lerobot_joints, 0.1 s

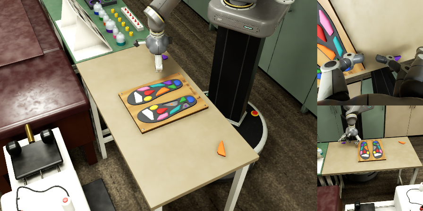R joints -8 51 -50 134 65 38 31, 323 -243 61, -8 -6 -100, -79 -61 10, 29, tips 0 -27 158, 30 124 158, 0 25 160, -30 124 158. Torso joints 819. Base. Camera 1302 375 986, -59 -37 -72, -52 85 -1
{"j1.pos": -8.2, "j2.pos": 51.5, "j3.pos": -49.7, "j4.pos": 134.2, "j5.pos": 64.7, "j6.pos": 38.2, "j7.pos": 30.7, "grip.pos": 19, "thumb_x.pos": 0.0, "thumb_y.pos": -27.3, "thumb_z.pos": 157.7, "index_x.pos": 30.3, "index_y.pos": 123.8, "index_z.pos": 157.6, "middle_x.pos": 0.0, "middle_y.pos": 24.6, "middle_z.pos": 160.4, "ring_x.pos": -30.3, "ring_y.pos": 123.7, "ring_z.pos": 157.6, "t1.pos": 818.8, "forward.pos": 0.0, "left.pos": 0.0, "turn_left.pos": 0.0}

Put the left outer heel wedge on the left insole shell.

{"j1.pos": -1.8, "j2.pos": 51.8, "j3.pos": -51.6, "j4.pos": 138.5, "j5.pos": 70.3, "j6.pos": 40.0, "j7.pos": 30.3, "grip.pos": 19, "thumb_x.pos": 0.0, "thumb_y.pos": -27.5, "thumb_z.pos": 158.0, "index_x.pos": 30.3, "index_y.pos": 124.2, "index_z.pos": 157.3, "middle_x.pos": 0.0, "middle_y.pos": 24.8, "middle_z.pos": 160.3, "ring_x.pos": -30.3, "ring_y.pos": 124.4, "ring_z.pos": 156.8, "t1.pos": 818.4, "forward.pos": 0.1, "left.pos": 0.0, "turn_left.pos": 0.0}
